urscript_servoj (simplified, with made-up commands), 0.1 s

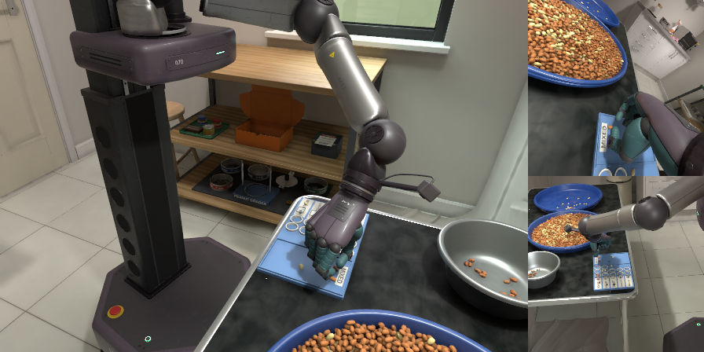R joints -44 103 -66 77 54 52 85, 553 -78 29, 0 -4 -100, -15 -99 4, 3, tips 17 33 107, 18 60 108, 6 43 74, -10 40 66, -21 39 60. Torso joints 747. Base. Camera 713 -513 486, -50 70 -51, 81 59 1
servoj([-0.7674, 1.7965, -1.1556, 1.3494, 0.9485, 0.9054, 1.4799])
rq_move(246)
set_thumb([0.017, 0.033, 0.107])
set_index([0.018, 0.060, 0.108])
set_middle([0.006, 0.043, 0.074])
set_ring([-0.010, 0.040, 0.066])
set_little([-0.021, 0.039, 0.060])
set_torso([0.747])
set_base([0.000, 0.000, 0.0000])

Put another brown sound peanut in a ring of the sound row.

servoj([-0.7089, 1.8238, -1.1751, 1.2314, 0.9278, 1.0861, 1.7046])
rq_move(247)
set_thumb([0.018, 0.034, 0.107])
set_middle([0.006, 0.044, 0.074])
